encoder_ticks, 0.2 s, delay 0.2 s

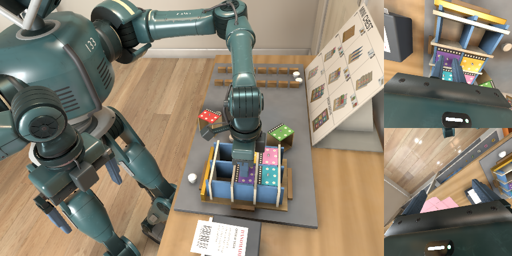R joints 111 52 -89 118 -70 99 -112, 373 -195 257, 0 0 -100, 0 100 0, 110. L joints 95 28 -101 86 -85 82 -98, 509 122 107, 0 0 -100, -41 91 0, 20. Torso joints 362. Base. Camera 749 -303 706, -50 54 -68, 79 60 -11
3313,2639,1030,3388,1249,3174,768,110,3128,2372,897,3030,1080,2978,927,20,362,0,0,2048

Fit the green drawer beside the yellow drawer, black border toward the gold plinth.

3313,2638,1030,3388,1249,3174,769,110,3149,2431,909,3051,1090,3004,868,20,362,0,0,2048
